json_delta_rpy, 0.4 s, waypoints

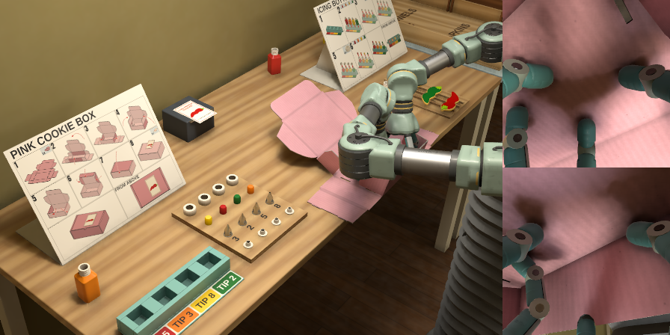R 456 38 27, -29 18 -94, -85 -50 17, 78, tips 0 -48 146, 42 22 146, -40 23 147. L 507 129 10, 1 0 -100, -6 100 0, 60, tips 0 38 139, 33 -19 139, -32 -18 139. Base. Camera -359 1406 1123, 59 -56 -59, -68 -73 1

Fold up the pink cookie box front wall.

{"right": {"position": {"x": 0.7, "y": -1.5, "z": 0.3}, "rotation": {"roll": 0.6, "pitch": 0.8, "yaw": -4.3}, "grip": 0.58, "thumb": {"thumb_x": 0.0, "thumb_y": -0.2, "thumb_z": 0.1}, "index": {"index_x": 1.0, "index_y": 6.0, "index_z": 2.0}, "middle": {"middle_x": -2.2, "middle_y": -1.9, "middle_z": -0.3}}, "left": {"position": {"x": -2.4, "y": 2.2, "z": -7.4}, "rotation": {"roll": -0.1, "pitch": 0.4, "yaw": 0.4}, "grip": 0.45, "thumb": {"thumb_x": 0.0, "thumb_y": 1.0, "thumb_z": 2.0}, "index": {"index_x": 5.9, "index_y": -0.3, "index_z": 2.9}, "middle": {"middle_x": 0.0, "middle_y": -0.3, "middle_z": 0.1}}, "base": {"forward": 0.7, "left": 0.1, "turn_left": 0.0}}
